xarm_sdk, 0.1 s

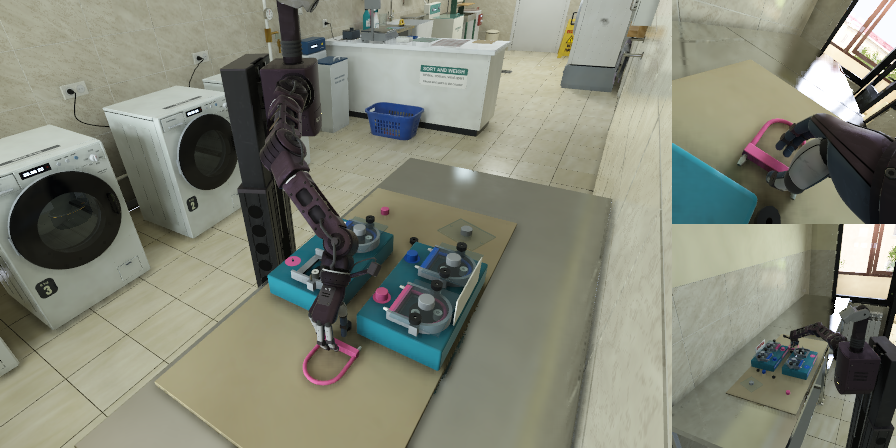R 289 -747 38, 19 -9 -98, -42 -91 0, 27, tips 12 19 105, 20 59 105, 5 59 105, -9 34 55, -18 33 49. Base. Camera 399 -1299 691, -15 82 -55, 99 15 -5
arm.set_servo_cartesian([288.9, -747.5, 37.9, 179.9, -12.0, -25.0])
arm.set_gripper_position(285)
arm.move_thumb(12.2, 19.4, 104.6)
arm.move_index(20.2, 59.4, 105.2)
arm.move_middle(5.3, 58.7, 104.9)
arm.move_ring(-8.6, 34.0, 55.1)
arm.move_little(-18.3, 33.2, 49.5)
base.move(0.0, 0.0, 0.0)

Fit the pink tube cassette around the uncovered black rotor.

arm.set_servo_cartesian([289.7, -747.4, 25.7, 179.9, -12.0, -25.0])
arm.set_gripper_position(182)
arm.move_thumb(12.2, 25.4, 104.6)
arm.move_index(20.2, 54.4, 105.2)
arm.move_middle(5.3, 55.4, 104.9)
arm.move_ring(-8.7, 34.4, 55.4)
arm.move_little(-17.5, 33.2, 49.0)
base.move(0.0, -0.1, 0.0)
